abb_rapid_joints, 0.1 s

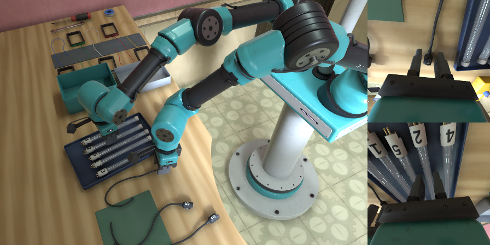R joints -10 76 41 -21 69 15, 841 -124 33, -1 0 -100, 6 -100 0, 22. L joints -15 59 88 -38 34 35, 736 63 32, 17 -4 -98, -19 -98 0, 30. Camera 907 518 811, -31 -57 -76, -87 49 0
T_ROB_R: MoveAbsJ [-10.0,76.2,40.7,-21.3,68.8,15.4], vmax, fine, tool0;
T_ROB_R: g_MoveTo 22.2;
T_ROB_L: MoveAbsJ [-15.2,58.9,88.2,-37.7,33.5,34.6], vmax, fine, tool0;
T_ROB_L: g_MoveTo 30.2;

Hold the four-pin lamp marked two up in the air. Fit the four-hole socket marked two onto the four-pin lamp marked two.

T_ROB_R: MoveAbsJ [-9.7,76.9,40.8,-21.4,68.0,15.5], vmax, fine, tool0;
T_ROB_L: MoveAbsJ [-14.8,59.7,88.4,-38.7,32.6,35.4], vmax, fine, tool0;
